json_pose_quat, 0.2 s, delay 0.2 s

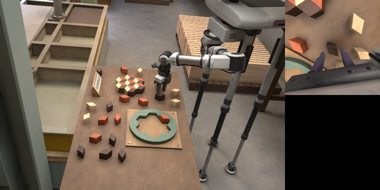R 592 128 62, 0 1 -100, -82 -58 -1, 50. Base. Camera 1164 1357 1020, -28 -75 -59, -95 29 9
{"arm": {"position": [0.592, 0.128, 0.062], "rotation": [0.004, -0.888, 0.460, 0.001], "gripper": 0.050}, "base": [0.000, 0.000, 0.000]}

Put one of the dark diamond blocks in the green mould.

{"arm": {"position": [0.593, 0.129, 0.046], "rotation": [0.002, -0.888, 0.460, 0.004]}}
